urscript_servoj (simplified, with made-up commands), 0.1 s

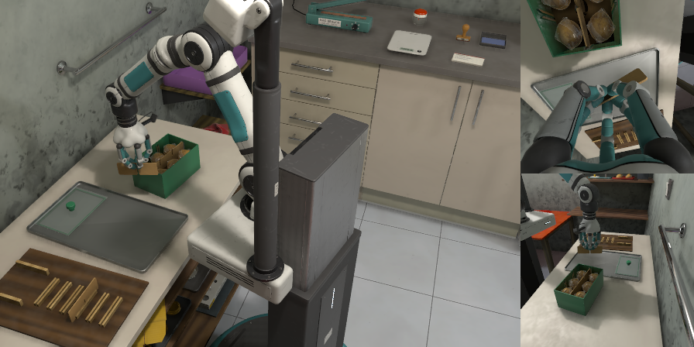R joints -1 23 108 -1 52 -120, 556 4 181, -4 -1 -100, -52 86 1, 10, tips 0 -12 146, 12 -5 146, 8 11 146, -8 10 146, -12 -5 146. Torso joints 648. Base. Camera -548 920 1223, 45 -65 -62, -82 -57 0
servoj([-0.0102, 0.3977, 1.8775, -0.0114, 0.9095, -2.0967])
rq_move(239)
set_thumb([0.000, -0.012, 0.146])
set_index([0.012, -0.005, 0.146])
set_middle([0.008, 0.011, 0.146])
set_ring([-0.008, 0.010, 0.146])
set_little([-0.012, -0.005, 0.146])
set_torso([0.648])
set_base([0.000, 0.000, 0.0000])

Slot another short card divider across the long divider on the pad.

servoj([0.0814, 0.4260, 1.8333, -0.0205, 0.9097, -2.0254])
rq_move(255)
set_thumb([0.000, -0.012, 0.145])
set_index([0.010, -0.003, 0.145])
set_middle([0.006, 0.008, 0.144])
set_ring([-0.005, 0.007, 0.145])
set_little([-0.009, -0.003, 0.144])
set_base([0.000, 0.000, 0.0001])
